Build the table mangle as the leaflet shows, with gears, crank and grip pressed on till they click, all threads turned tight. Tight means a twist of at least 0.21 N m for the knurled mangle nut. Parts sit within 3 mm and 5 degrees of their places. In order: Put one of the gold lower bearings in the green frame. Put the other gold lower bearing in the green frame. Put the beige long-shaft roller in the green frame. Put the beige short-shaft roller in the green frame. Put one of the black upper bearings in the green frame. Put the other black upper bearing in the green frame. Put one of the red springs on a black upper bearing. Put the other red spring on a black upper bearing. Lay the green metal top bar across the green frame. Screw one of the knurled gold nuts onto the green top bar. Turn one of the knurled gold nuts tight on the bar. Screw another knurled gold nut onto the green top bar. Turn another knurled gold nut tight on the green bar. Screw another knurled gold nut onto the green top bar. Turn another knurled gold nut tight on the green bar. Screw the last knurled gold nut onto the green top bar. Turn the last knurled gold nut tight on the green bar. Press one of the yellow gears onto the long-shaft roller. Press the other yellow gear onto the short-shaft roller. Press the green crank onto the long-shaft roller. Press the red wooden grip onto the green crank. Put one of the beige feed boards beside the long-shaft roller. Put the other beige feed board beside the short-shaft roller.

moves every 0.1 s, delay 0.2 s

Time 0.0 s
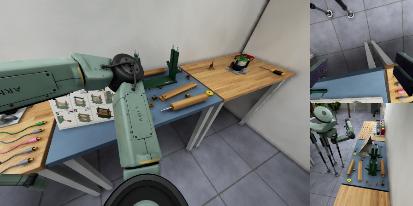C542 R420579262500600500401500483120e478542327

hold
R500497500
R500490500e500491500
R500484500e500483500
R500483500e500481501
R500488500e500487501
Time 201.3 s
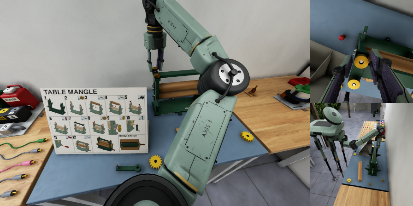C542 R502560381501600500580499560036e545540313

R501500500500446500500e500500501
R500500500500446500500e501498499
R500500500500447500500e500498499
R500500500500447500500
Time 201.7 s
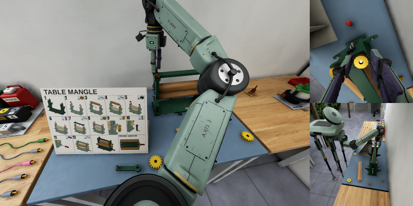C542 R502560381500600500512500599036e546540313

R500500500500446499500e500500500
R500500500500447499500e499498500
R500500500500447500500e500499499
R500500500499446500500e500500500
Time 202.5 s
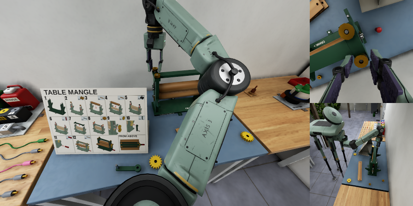C542 R502560381500600500400500506036e546540313

R500500500500490500500
R500500500500520500500
R500500500500543500500
R500500500500552500500
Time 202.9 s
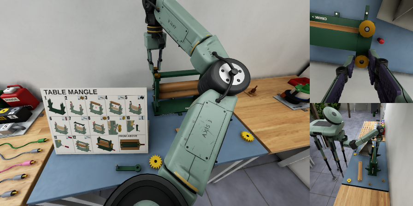C542 R502560381500600500404500474026e545539313

R500500500500553500500e499488493
R499500500501553500490
R499500500501554500500
R499500501500554501500
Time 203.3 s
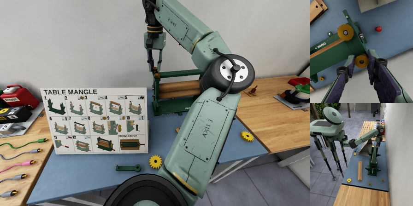C542 R502560381500600500413500549025e545535310

R500500501501554501500
R500500501501553500500e500496497
R499500501501553500500
R499500501501554500500e500500500
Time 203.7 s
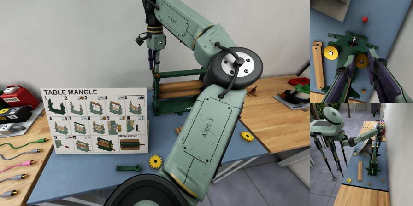C542 R502560381500600500476500597025e544532308

R500500501501553500500e500502501
R500500501501553500500e500499499
R500500501501553500500e500501501
R500500501501554500500
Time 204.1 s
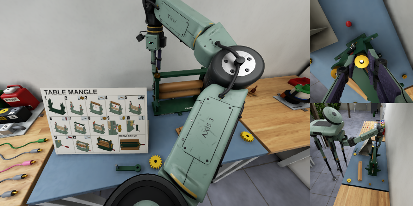C542 R502560381500600500554500584025e544531308

R500499502501553500500e500501501
R500499501501554500500
R500499501501554500500e500500500
R501499501501555500500e500500501
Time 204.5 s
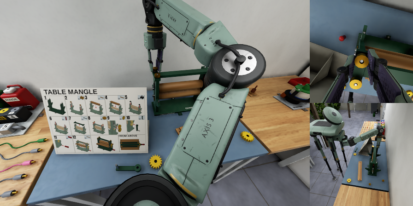C542 R502560381500600500598500518025e544531308

R501499501500554500500e499498500
R501499501500554500500e500500501
R501499501501554500500
R501499501501554500500e500501501
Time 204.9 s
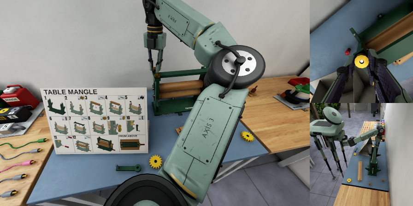C542 R502560381500600500580500441025e544531308

R501499501500553500500
R501499500500554500500e500500500
R501499500501555500500e501501501
R501499500500555500500
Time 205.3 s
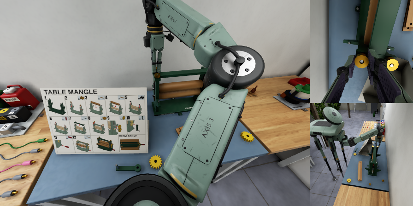C542 R502560381500600500513500401025e544531308

R500499500500550500500
R500499500500532499500
hold
R500499500500501500500
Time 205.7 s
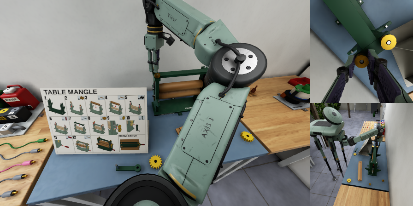C542 R502560381500600500440500420025e543529307

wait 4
R500498500
hold
hold
R500498499501501500511
R500498499501499500500
R500498500500479500500
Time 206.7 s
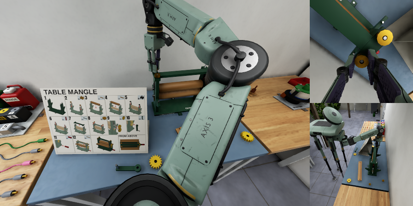C542 R502560381500600500438500422025e544528306

R500499500500458499500
R500501500500448499500
R500501500499446500500
R500500500499447500500
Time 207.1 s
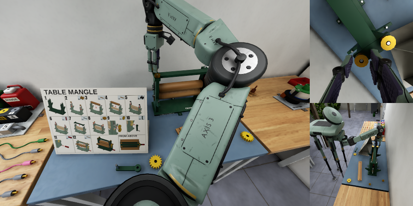C542 R502560381500600501475501403036e544531308

R500501500500446500500
R500500500500446500500
R501500500500447499500
R500500500500446499500
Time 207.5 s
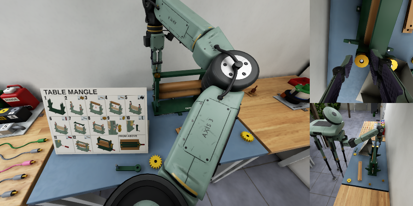C542 R502560381500600500553500415036e545536311

R499500500500445500500
R500500500500446500500
R500501500500447500500e500502502
R500500500500446500500
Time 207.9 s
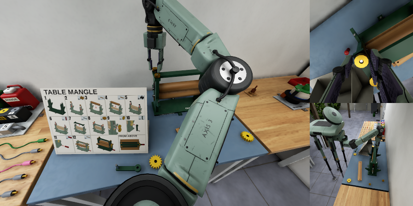C542 R502560381500600501598500481036e545540313

R500499500500446499500e500499499
R500500500500446499500e499497499
R500500500499446500500e500498498
R501500500499447500500
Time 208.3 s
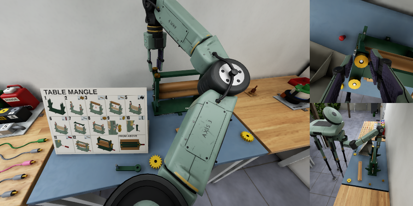C542 R502560381500600501581499559036e545539313

R500500500500446500500e500500500
R500500500500447500500
R500499500500447500500e500499499
R500500500500446500500
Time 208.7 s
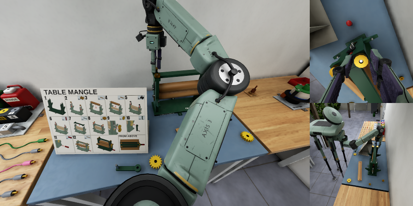C542 R502560381500600500512500599036e545540313

R500500500500445499500e500499499
R500501500500446499500e500498499
R500500500500447500500e501499499
R500500500500447500500e500500500
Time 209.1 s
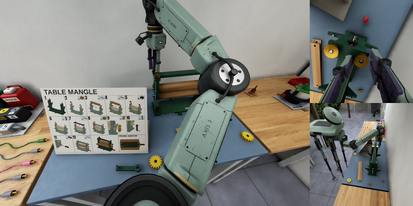C542 R502560381501600500435500576036e545539313

R500500500500446500500e500500500
R500500500500447500500e500500501
R500500500500451499483e500499500
R500500500500468499500
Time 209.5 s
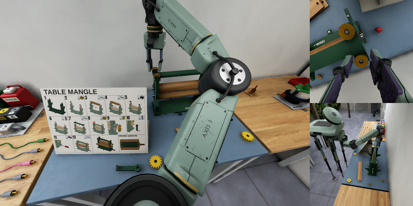C542 R502560381500600501400500506036e546539313

R500500500500491500500
R500500500500520500500
R500500500500543500500
R500500500500553500500
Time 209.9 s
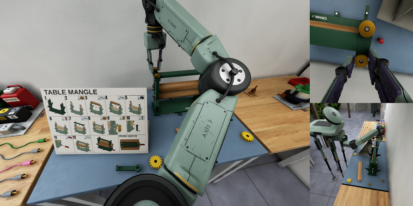C542 R502560381500600501404500473026e545539313

R500500500500554501500
R500500500500553501490
R500500500500554500500e498487492
R500500500500553500500
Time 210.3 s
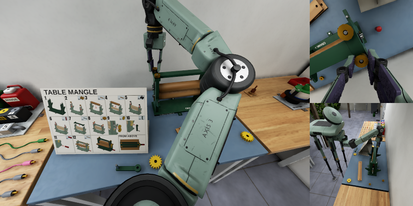C542 R502560381500600500413500549025e545535311

R500500500501554500500
R500500500501553500500e500497498
R500500500501553501500
R499500500501552501500e501500499
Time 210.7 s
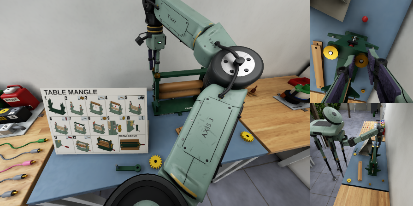C542 R502560381501600500476500597025e544531308

R499500500501553500500e500501501
R499499500500554500500
R500499501501554500500e501501500
R500499501501553500500
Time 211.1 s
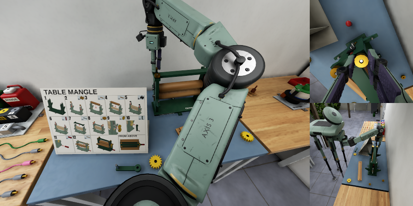C542 R502560381500600500554500584025e544530308

R500499501501554500500e500501501
R500499501501553500500
R500499501501553500500e500500500
R500499501501553500500e500501501
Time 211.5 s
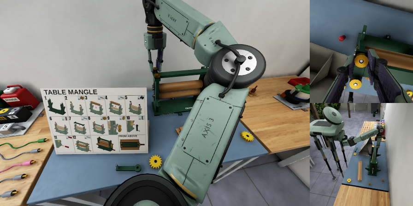C542 R502560381500600500598500518025e544531308

R500499501501554500500e499498499
R500499501501554500500e500500500
R500499501501553500500
R500499501501554500500e500500500
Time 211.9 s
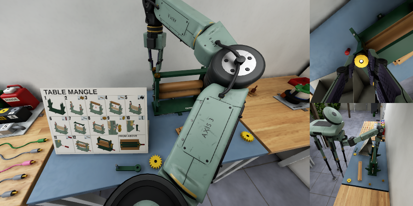C542 R502560381500600500581500441025e544531308

R500499501501554500500
R500499501501553500500e500500500
R501499501501554500500e501501501
R501499500501555500500
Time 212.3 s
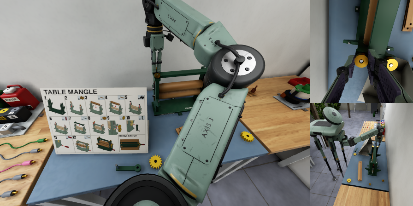C542 R502560381500600500513500401025e544531308

R501499500501550500500
R500499500501530500500
R500499500501511500500
hold
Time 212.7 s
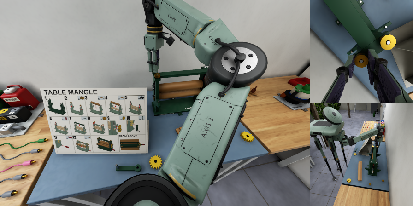C542 R502560381500600500441500419025e543528306

hold
R501499500500501500511
R501499500500498500500
R500499500501479500500
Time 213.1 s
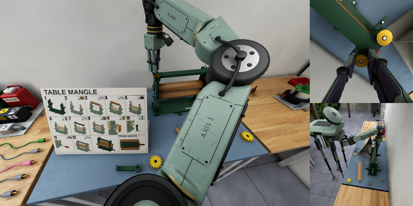C542 R502560381500600500438500422026e543528306

R500500500500458500500
R500500500500448500500
R500500500500447500500
R500500500500446499500e502514508
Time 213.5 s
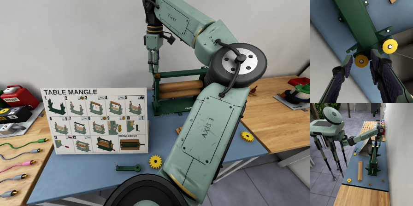C542 R502560381500600500485500401036e544531308

R500501500500447499500
R500501500500446500500
R500500500500447500500
R499500500500446500500
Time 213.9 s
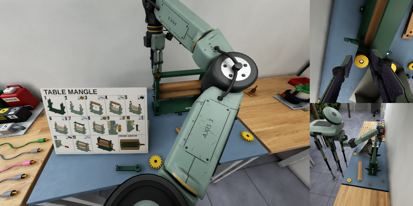C542 R502560381500600500562500421036e545536311

R499500500500446499500
R500500500500447499500e499503503
R500500500499446499500e499500501
R500500500499447500500
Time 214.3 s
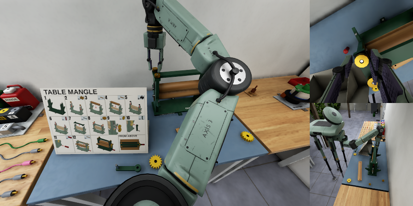C542 R502560381500600501600500492036e545539313

R500500500500445500500e500500500
R500500500500447500500e501498497
R500499500500446500500e500498499
R500500500500447500500
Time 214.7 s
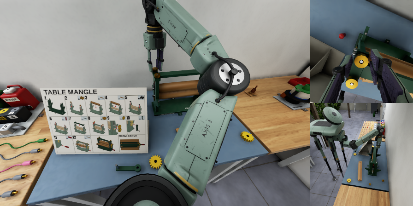C542 R502560381500600500574500567036e545539313

R501501500500446500500e500500500
R500500500500446500500
R500499500500447499500e499499500
R500500500500446499500e500497499
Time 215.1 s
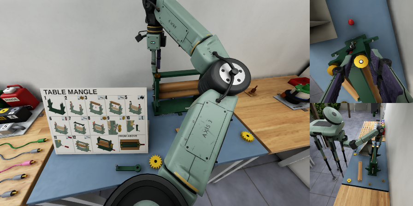C542 R502560381500600500502500600036e545540313

R500500500500447500500e500498500
R500500500499446500500e500500500
R500500500500447500500e500500500
R500500500500447500500e500500500
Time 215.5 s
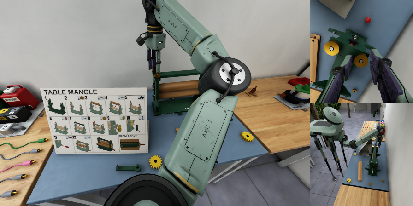C542 R502560381500600500428500570036e545539313

R501500500500446499500e500500500
R500500500500446499500e500500500
R500500500500450500482e500500500
R500500500500467500500
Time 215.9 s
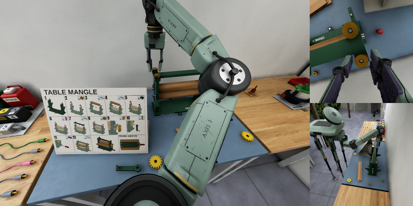C542 R502560381500600500400500496036e545539313

R500500500500491500500
R499500500500520500500
R500500500500543500500
R500500500500553500500
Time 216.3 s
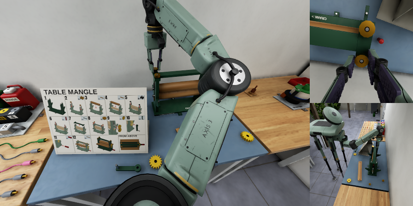C542 R502560381500600500402500480026e545539313

R500500500500553500500
R500500500500554500490e498488493
R500500501500554500500
R500500501501554500500
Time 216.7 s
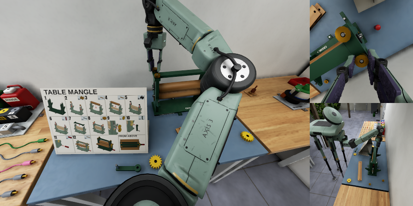C542 R502560381500600500418500557025e545535310

R500500501501554500500
R500500501501554500500e500496497
R500500501501553500500
R500500501501554500500e500500500
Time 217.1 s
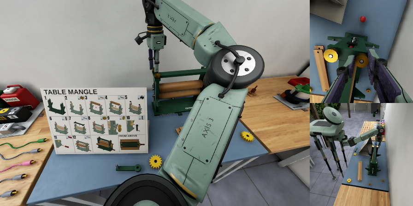C542 R502560381501600500485500599025e544531308

R500500501501553500500e501502501
R500499501501553500500
R500499501501554500500e501500499
R500499501501553500500
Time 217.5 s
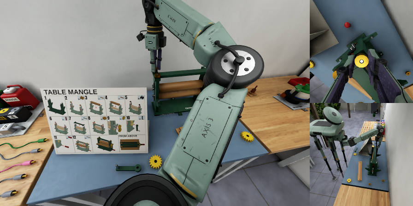C542 R502560381500600500562500578025e544530308

R500499501501553500500e501501500
R501499500501554500500
R501499500501554500500e501500500
R501499500501554500500e500502501
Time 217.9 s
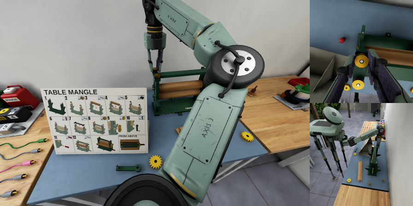C542 R502560381500600500600500508025e544531308

R500499500500554500500
R500499500500554500500e500500500
R500499500500553500500
R500499500500554500500e500502501
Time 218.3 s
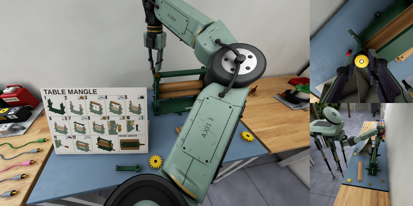C542 R502560381500600500574500433025e544531308

R500499500501555500500
R500499500501553500500e500500500
R500499500501554500500e501502501
R500499500500554501500
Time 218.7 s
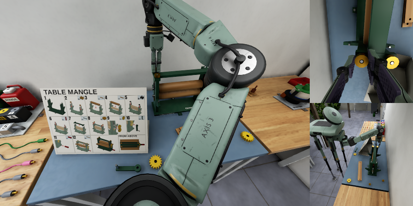C542 R502560381501600500502500400025e544531308

R500499500500550501500
R500499500501531500500
hold
R499499500500502500500
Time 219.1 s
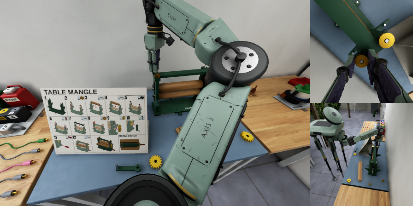C542 R502560381500600500439500421025e544528306

hold
hold
R500499500500500500511
R500499500500498500500
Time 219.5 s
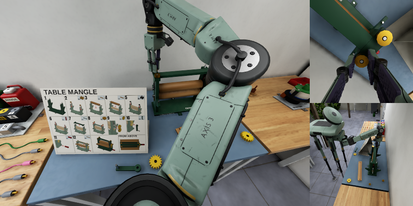C542 R502560381500600500438500422025e543528306

R500499500500479500500
R500500500500458500500
R500501500500449500500
R500501500500448500500
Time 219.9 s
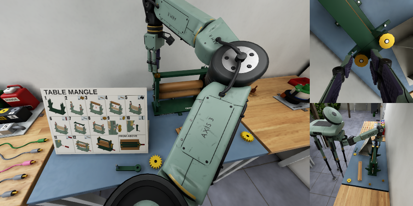C542 R502560381500600500466500406036e544530307

R500500500500447499500
R500500500500447499500
R499500500500448500500
R500500500500448500500
